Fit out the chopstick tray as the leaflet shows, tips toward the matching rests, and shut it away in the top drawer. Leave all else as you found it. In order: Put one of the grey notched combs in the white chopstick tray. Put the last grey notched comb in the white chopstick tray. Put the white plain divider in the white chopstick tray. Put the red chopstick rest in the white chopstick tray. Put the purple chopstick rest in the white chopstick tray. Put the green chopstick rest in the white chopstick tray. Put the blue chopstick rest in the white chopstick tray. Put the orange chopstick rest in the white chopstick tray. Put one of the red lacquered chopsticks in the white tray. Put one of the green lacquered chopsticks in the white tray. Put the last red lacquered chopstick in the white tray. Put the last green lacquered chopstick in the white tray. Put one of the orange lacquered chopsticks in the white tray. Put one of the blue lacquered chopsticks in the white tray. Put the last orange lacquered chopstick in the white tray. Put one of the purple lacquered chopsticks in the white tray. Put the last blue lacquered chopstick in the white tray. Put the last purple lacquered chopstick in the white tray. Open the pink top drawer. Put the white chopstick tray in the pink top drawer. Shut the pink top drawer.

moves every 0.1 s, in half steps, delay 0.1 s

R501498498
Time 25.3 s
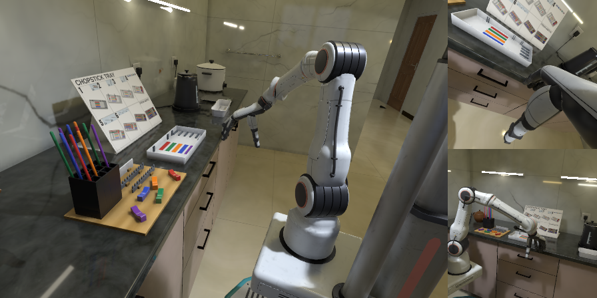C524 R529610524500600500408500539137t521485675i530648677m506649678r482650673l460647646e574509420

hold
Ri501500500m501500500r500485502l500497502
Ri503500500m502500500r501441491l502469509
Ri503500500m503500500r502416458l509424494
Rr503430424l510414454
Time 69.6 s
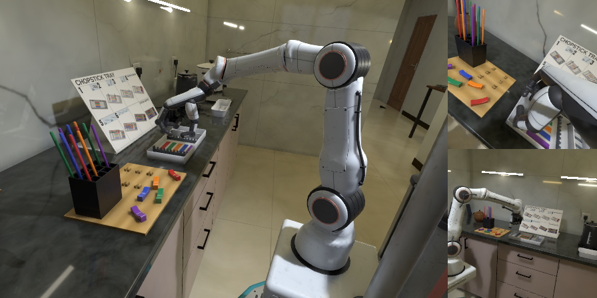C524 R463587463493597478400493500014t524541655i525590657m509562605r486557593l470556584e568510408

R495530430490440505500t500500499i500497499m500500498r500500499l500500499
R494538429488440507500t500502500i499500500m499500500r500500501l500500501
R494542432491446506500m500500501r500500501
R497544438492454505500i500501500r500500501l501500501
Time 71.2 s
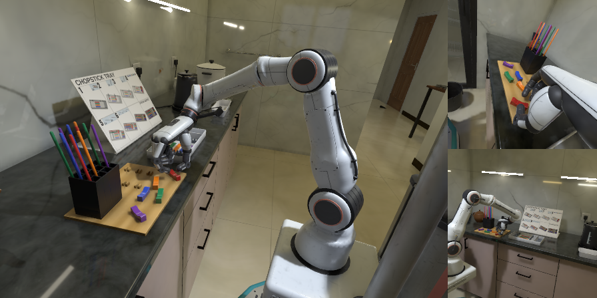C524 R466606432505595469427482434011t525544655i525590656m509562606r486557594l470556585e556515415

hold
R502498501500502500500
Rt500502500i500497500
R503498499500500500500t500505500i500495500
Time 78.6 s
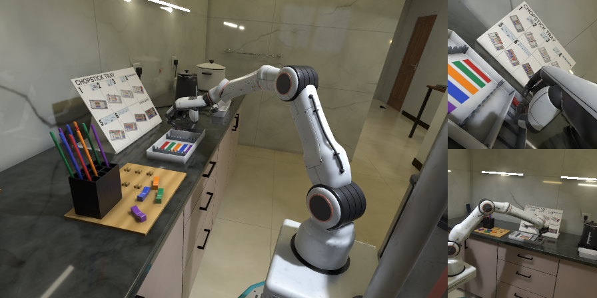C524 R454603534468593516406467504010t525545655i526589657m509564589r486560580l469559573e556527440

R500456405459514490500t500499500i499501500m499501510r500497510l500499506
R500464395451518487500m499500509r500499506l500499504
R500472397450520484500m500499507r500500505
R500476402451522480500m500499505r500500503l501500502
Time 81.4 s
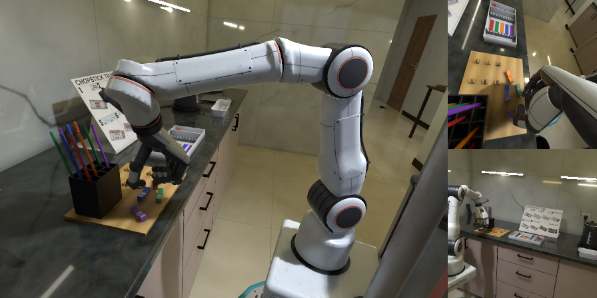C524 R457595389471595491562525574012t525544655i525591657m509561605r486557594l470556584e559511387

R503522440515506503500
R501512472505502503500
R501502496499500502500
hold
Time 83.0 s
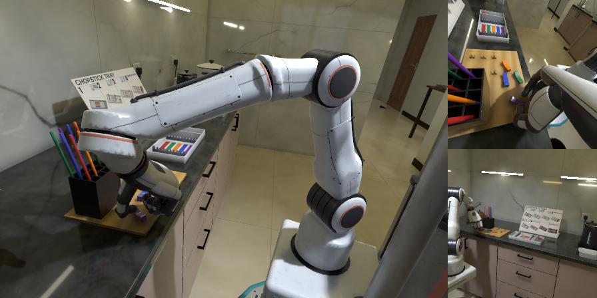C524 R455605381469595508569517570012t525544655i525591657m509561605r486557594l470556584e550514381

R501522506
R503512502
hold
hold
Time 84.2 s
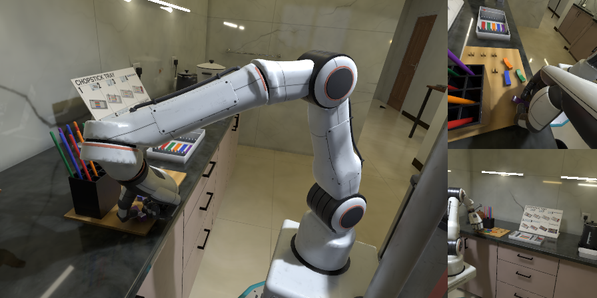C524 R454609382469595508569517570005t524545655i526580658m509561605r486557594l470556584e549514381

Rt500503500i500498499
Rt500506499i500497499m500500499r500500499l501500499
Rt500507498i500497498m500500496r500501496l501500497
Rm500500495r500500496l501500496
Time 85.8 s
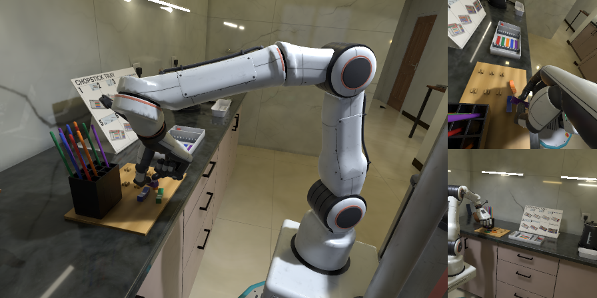C524 R458595404473596498552516584003t524547655i526578657m509564591r486560581l469559573e561510388

R518484607501460491500t501509496i501492495m500500499
R518490607501458491500r500501499
R519496606502456489500
R518496607502454489500
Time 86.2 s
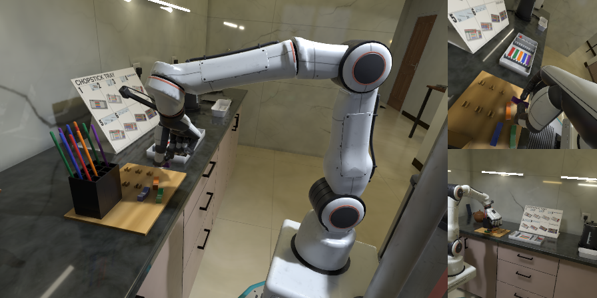C524 R462593426482598490523514596003t524547655i526578657m509564589r485561580l469559573e571508392

R518498607501454491500
R516498606501454491500
R516498606502452489500
R516498606502452489500
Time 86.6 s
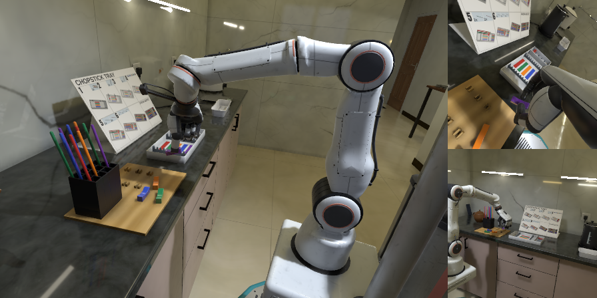C524 R466593449496599485489515598003t524547655i526578657m509564589r486561580l469559573e575507394

R516498604501452491500
R516500604501452491500
R516500606501452491500
R516498606501454491500
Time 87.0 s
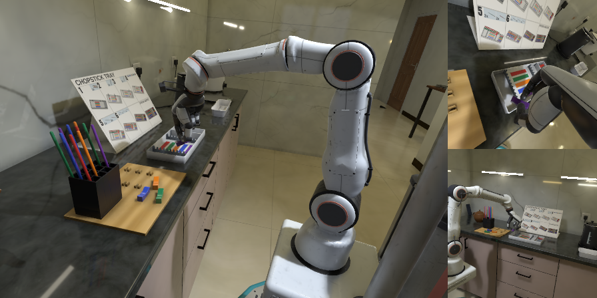C524 R470593472510598484455518587003t524547655i526578657m509564589r486561580l469559573e570508399

R518498605500456493500
R518500605500456493500
R518500605500456493500
R516502599500460493500
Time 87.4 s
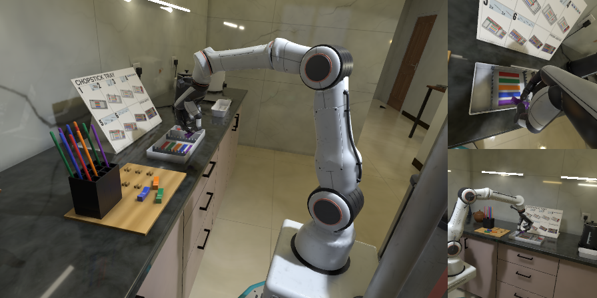C524 R474593495522597489429524567003t524547655i526578657m509564589r486561580l469559573e562512411

R516506596502464494500
R516510589502470494500
R515514579501474496500
R514516574501478496500
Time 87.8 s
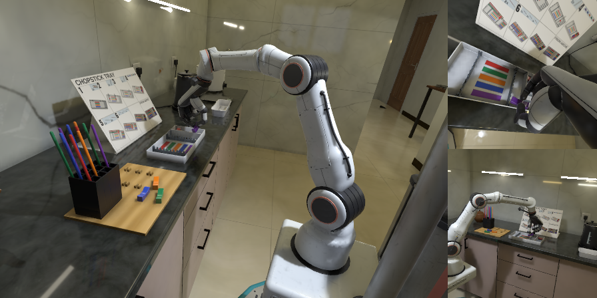C524 R478594516530595495416528546003t524547655i526578657m509564589r486561580l469559573e555519426

R512516565501482496500
R512514551499486497500i501493497l500500499
R507508526500492500500
hold
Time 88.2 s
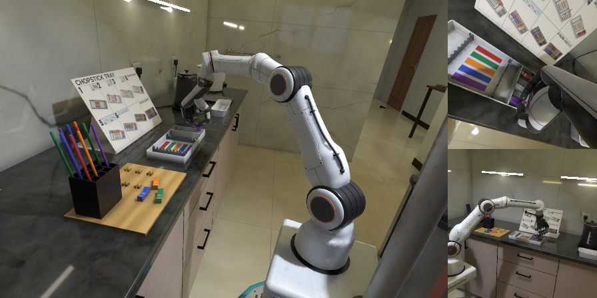C524 R480598529533594499411531534003t524547655i526578657m509564589r486561580l468559572e550528438

R501496498
Rt500506497i501494497
Rt500504498i501496498l501500501
Rm500500501r500500501l501500502
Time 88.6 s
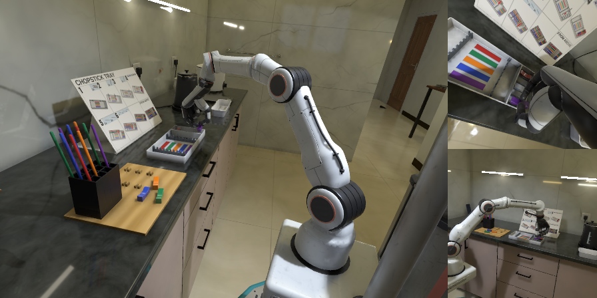C524 R480598530532595499411531534003t524547655i526578657m509564589r486561579l468559572e550528439

R499496497m500499502r500499502
R501496496l501499502
R501496496
hold
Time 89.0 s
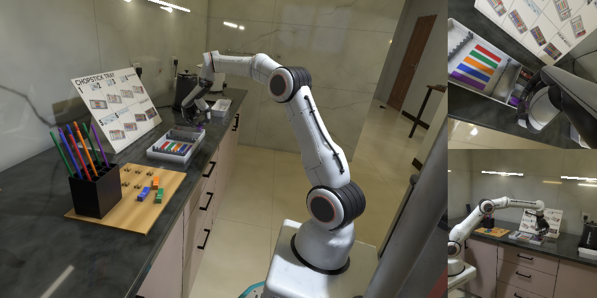C524 R480598529532595499411531534002t524547655i526578657m509563591r486560581l469558574e550528439

hold
hold
R498512503503502509500m500500501r500500501
R495526508505502518500
R497530505i501496497
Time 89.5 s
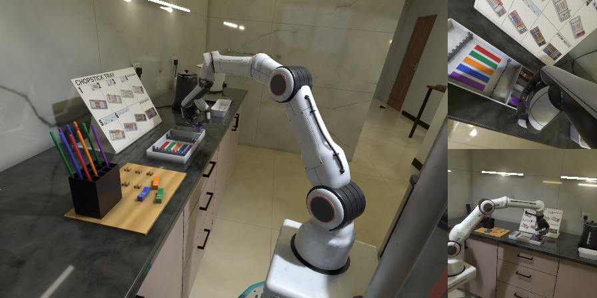C524 R479599530530595500411528535002t524547655i526578657m509563591r486560582l469558574e551527438

R498526499503500507500t501505498i501495497m500501500r500501499
R499522497m500501499r500501498l501501499
R502516497i500496498
R501510496
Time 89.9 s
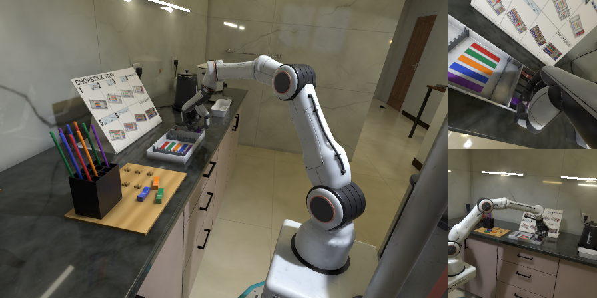C524 R478605530524597502409522536003t524547655i527578657m509563592r486561582l469558574e553526437

Rm500500501r500499500l500500501
Rr500499501
Rm500499501
Rt501503498i501497498
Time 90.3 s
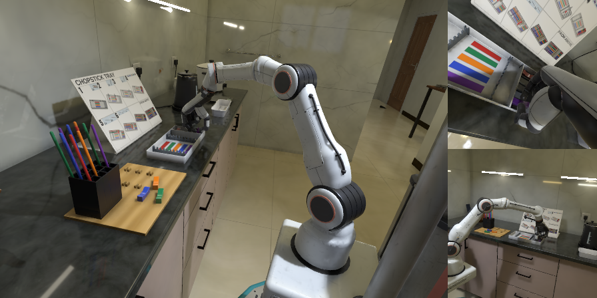C524 R478607530524597502409522536003t524547655i526578657m509564592r486560582l469559574e553526437

Rt500501500i500499500m500500499
Rt500499500i500501500r500500499
Ri500502500m500501500
Rt500497500i500503500
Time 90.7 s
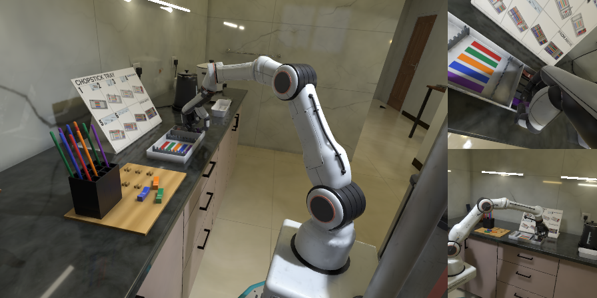C524 R478607530524597502409522536003t524546655i526578657m509563591r486560582l469559574e553526437

Rt500497500i499503500
Rt501493501i499507500m500499502r500500502l500499501
Ri499507500m500500503r500497504l500499502
Rt501496500m500497506r500496505l501496505
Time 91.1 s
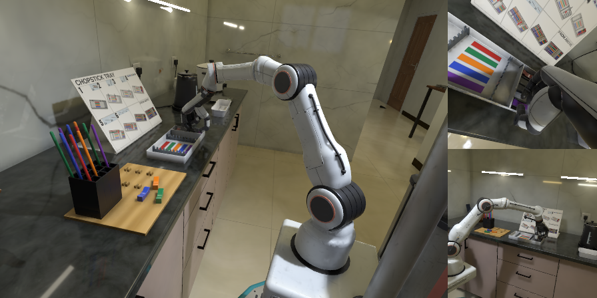C524 R478607530524597502409522536008t524544655i525582657m509564592r486560582l469559575e553526437

Rm499499510r500496505l501497505
R502494497t500496500i500502499r500500503l501500503
R503470492i500502499m500500503r500500503l501500502
R500446481t500498500m500500503r500500503l501500502
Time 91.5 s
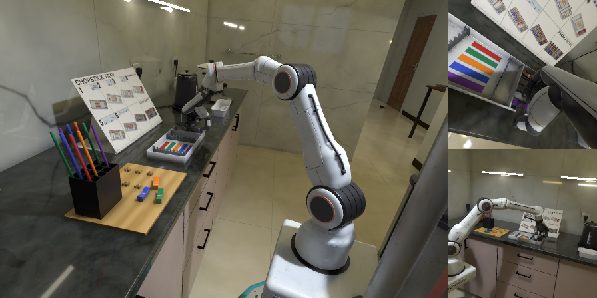C524 R478606530524597501409522536014t524540654i525588657m509562602r486556588l469555580e553526437

R492452442501498503500t500503500r500500503l500500502
R487476403499496504500t500505500r500500503l500500503
R484492378498492506500t500505500r500501502
R486496371499492509500r500501502
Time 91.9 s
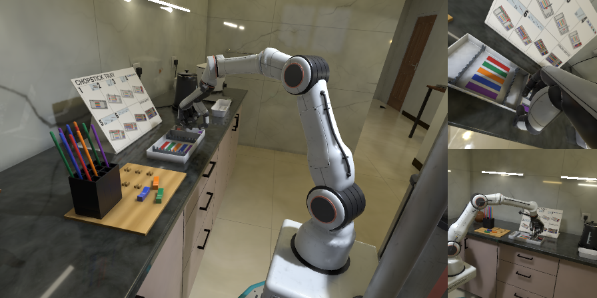C524 R476598515521598502408519534013t524542655i525590656m509561605r486556592l470555583e556519428

R487498367498492511500
R487498367497490512500
R486500369497488512500
R487500367497488512500
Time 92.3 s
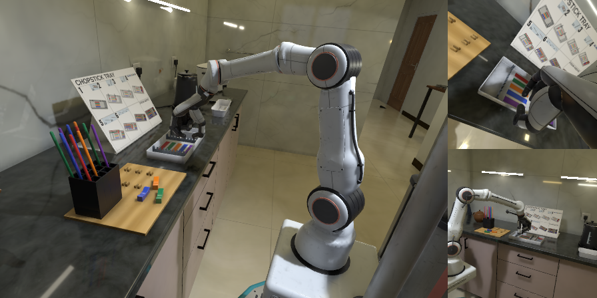C524 R473598487513599504404512527011t524544655i525590656m509561605r486557593l470555584e566510410

R487500367497490512500
R486500369496490514500
R486500369496488514500
R486500369496488514500
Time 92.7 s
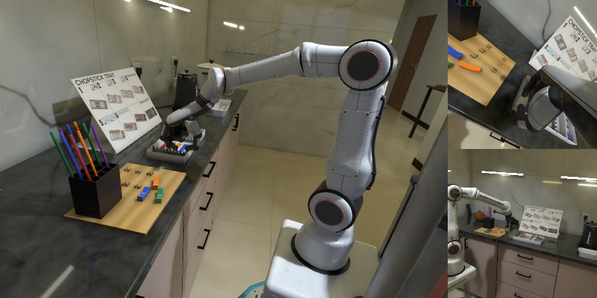C524 R469599458503600504402502519011t524544655i525590656m509561605r486557593l470555584e578507395

R486500369495490511500
R484500368495490511500
R484500370495490511500
R486500376496492509500
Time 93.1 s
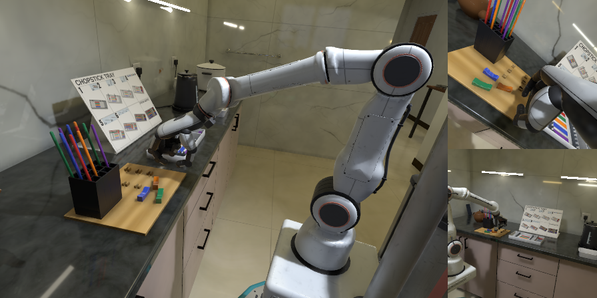C524 R465599429495600503401494511011t524544655i525590656m509561605r486557593l470555584e591507388

R487500399497494508500
R490498427497496505500
R495498461
R496498488
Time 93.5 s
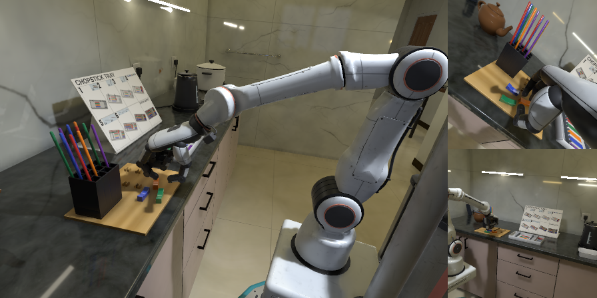C524 R463599409490600502401490508011t524544655i525590656m509561605r486557593l470555584e598508388

hold
hold
hold
hold
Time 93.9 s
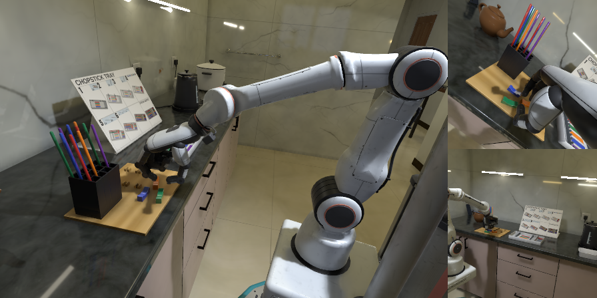C524 R462599409490600501401490508011t524544655i525590656m509561605r486557593l470555584e598508388

R501500503
hold
R501500503
hold
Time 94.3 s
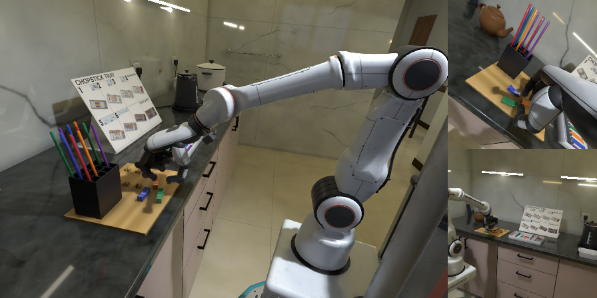C524 R462599409490599501401490508011t524544655i525590656m509561605r486557593l470555584e598508388

hold
hold
R498510484
R496522469499498502500
R496528466
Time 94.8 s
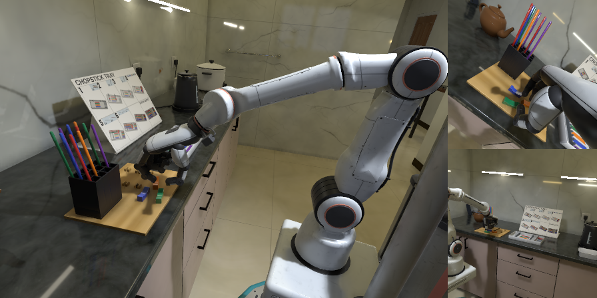C524 R462601407490599501401490508011t524544655i525590656m509561605r486557593l470555584e597508388

R498528475
R500526486500500500500
R502524494
hold
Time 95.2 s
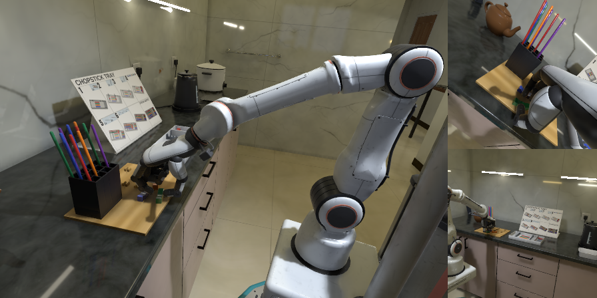C524 R461607402490599501401490507011t524544655i525590656m509561605r486557593l470555584e596508390

R502502501
hold
Rt500501500i500497500
Rt500504500i500495500
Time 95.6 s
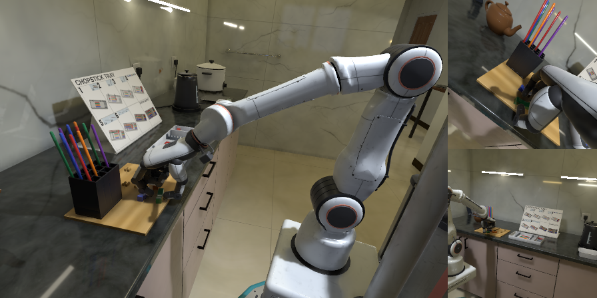C524 R461608402490599501401490507011t524544655i525590656m509561605r486557593l470555584e595508390

hold
Rt500504500i501495500
Rt500503500i501495500
Ri501495500
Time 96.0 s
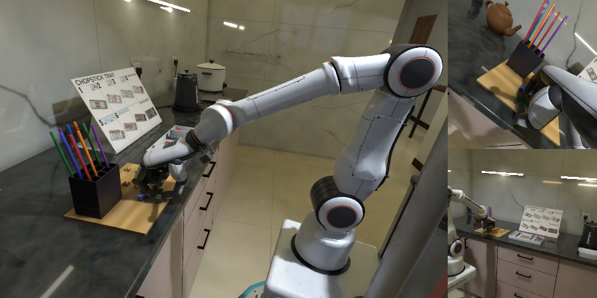C524 R461608402490599501401490507004t524548655i526584657m509561605r486557593l470555584e595508390

Rt500503500i500495500
Rt500504500i500495500
R500500500t500500499i500498499
Rt501503498i501496497m500500498r499501498l501501498
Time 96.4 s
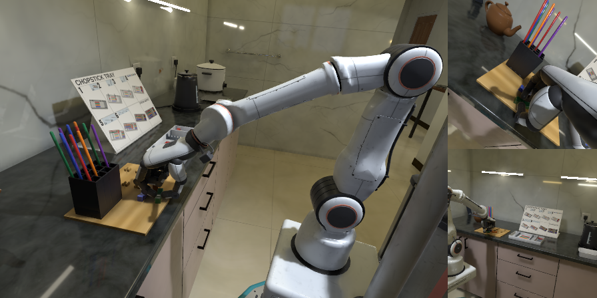C524 R461608402490599501401490507000t524549655i526581658m509561605r486557593l470555584e595508390

Rt501506496i501493495m500500495r500500496l501501496
R502500501t501507497r500500496
Rt500508497i501492496m500500495r500500496l501501496
Rt501508497m500500496r500500496l501501497
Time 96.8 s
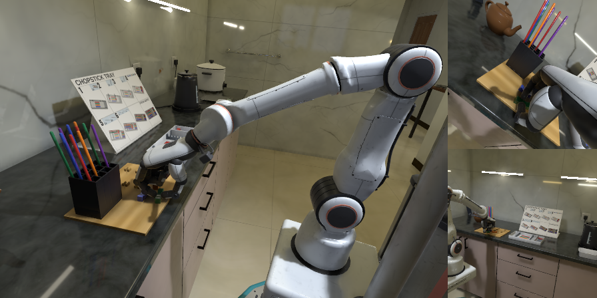C524 R461608402490599501401490507001t525549654i526581657m509561600r486557589l470556580e595508390

Rm500500496r500501496l500501497
Rm500500496r500501496l500500497
Rm500500496r499501496l500501497
R502496501m500500496r499501496l500501497
